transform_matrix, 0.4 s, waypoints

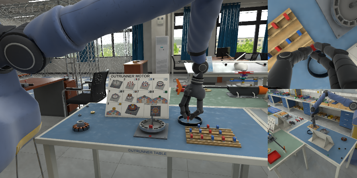R 414 -834 74, 3 15 -99, 75 65 12, 0, tips 0 -11 176, 15 13 178, -15 4 176. Base. Camera -493 -601 441, 97 6 -23, 6 -100 -4
matrix: -0.662 0.749 0.031 0.414 0.744 0.651 0.153 -0.834 0.094 0.124 -0.988 0.074; gripper: 0.000; thumb: 0.000 -0.011 0.176; index: 0.015 0.013 0.178; middle: -0.015 0.004 0.176
base: 0.000 0.000 0.000

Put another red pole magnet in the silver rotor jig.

matrix: -0.325 0.942 0.084 0.385 0.941 0.314 0.123 -0.739 0.089 0.119 -0.989 0.099; thumb: 0.000 -0.003 0.172; index: 0.015 0.004 0.175; middle: -0.015 0.004 0.175
